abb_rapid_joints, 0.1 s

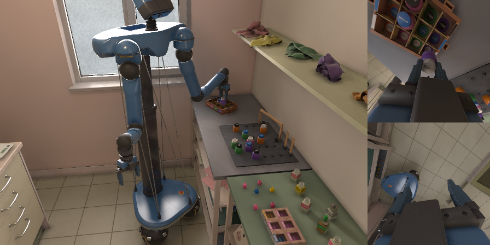R joints 45 1 116 0 -113 -45, 336 -470 992, 5 -5 -100, 0 -100 5, 94. L joints 87 14 102 0 -114 11, 105 650 1005, 0 4 -100, 99 14 1, 35. Torso joints 800. Base. Camera 1309 -1026 1947, -61 61 -50, 71 70 -2
T_ROB_R: MoveAbsJ [45.0,1.4,115.8,0.2,-113.2,-44.9], vmax, fine, tool0;
T_ROB_R: g_MoveTo 94.0;
T_ROB_L: MoveAbsJ [86.7,14.0,102.1,0.0,-113.6,11.4], vmax, fine, tool0;
T_ROB_L: g_MoveTo 35.0;
Set_torso [800.1];
Set_base [0.0,0.0,0.0];

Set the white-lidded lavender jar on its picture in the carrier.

T_ROB_R: MoveAbsJ [45.0,1.5,115.7,0.1,-113.2,-44.9], vmax, fine, tool0;
T_ROB_L: MoveAbsJ [87.4,14.7,100.4,-0.1,-113.8,10.3], vmax, fine, tool0;
T_ROB_L: g_MoveTo 0.0;
Set_base [0.1,-0.1,0.0];
